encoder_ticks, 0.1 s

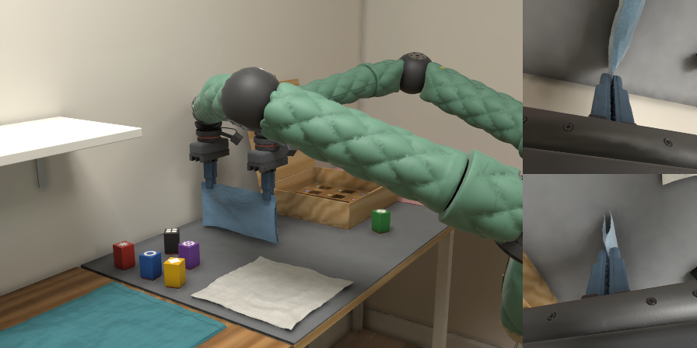R joints 111 17 -105 94 -71 81 -107, 756 99 130, 0 0 -100, 0 100 0, 2. L joints 114 21 -120 72 -62 78 -138, 952 99 129, 0 0 -100, 0 100 0, 2. Torso joints 462. Base. Camera -121 1277 564, 59 -77 -25, -80 -60 -1
3316,2239,854,3120,1245,2964,836,2,3350,2283,679,2862,1348,2937,478,2,462,0,0,2048

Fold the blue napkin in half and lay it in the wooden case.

3345,2270,861,3156,1265,2978,840,5,3372,2275,692,2879,1358,2954,502,5,461,0,0,2048
